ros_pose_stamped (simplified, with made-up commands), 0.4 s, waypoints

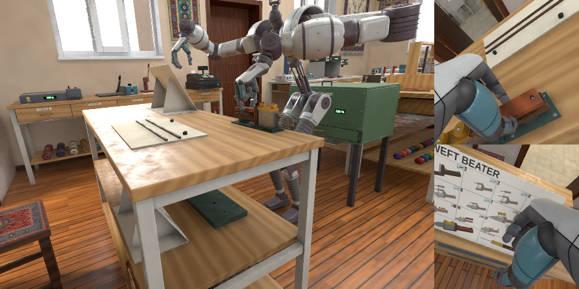R 597 -334 1094, -26 16 -95, 96 0 -27, 50, tips 21 23 153, 30 93 155, 6 93 155. L 589 424 897, -1 3 -100, -99 -14 0, 14, tips 21 -34 153, 23 -81 155, 9 -56 79. Camera 1108 1272 1034, -39 -88 -29, -91 42 -4
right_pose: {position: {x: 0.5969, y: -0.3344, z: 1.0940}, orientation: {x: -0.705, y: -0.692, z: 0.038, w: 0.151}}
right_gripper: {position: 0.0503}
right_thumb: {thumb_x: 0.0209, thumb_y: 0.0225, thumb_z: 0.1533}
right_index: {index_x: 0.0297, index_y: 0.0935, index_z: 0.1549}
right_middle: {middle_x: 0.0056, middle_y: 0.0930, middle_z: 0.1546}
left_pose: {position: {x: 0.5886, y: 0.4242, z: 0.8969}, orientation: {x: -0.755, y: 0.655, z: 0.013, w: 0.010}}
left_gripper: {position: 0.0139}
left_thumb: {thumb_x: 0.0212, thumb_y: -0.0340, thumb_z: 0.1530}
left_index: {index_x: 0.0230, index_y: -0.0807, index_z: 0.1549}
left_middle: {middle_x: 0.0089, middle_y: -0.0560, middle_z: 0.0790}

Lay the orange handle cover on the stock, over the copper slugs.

right_pose: {position: {x: 0.5968, y: -0.3344, z: 1.0941}, orientation: {x: -0.705, y: -0.692, z: 0.038, w: 0.151}}
right_gripper: {position: 0.0510}
right_thumb: {thumb_x: 0.0211, thumb_y: 0.0215, thumb_z: 0.1534}
left_pose: {position: {x: 0.5884, y: 0.4242, z: 0.8862}, orientation: {x: -0.758, y: 0.652, z: 0.013, w: 0.010}}
left_gripper: {position: 0.0000}
left_thumb: {thumb_x: 0.0241, thumb_y: -0.0490, thumb_z: 0.1490}
left_index: {index_x: 0.0250, index_y: -0.0658, index_z: 0.1510}
left_middle: {middle_x: 0.0089, middle_y: -0.0555, middle_z: 0.0792}
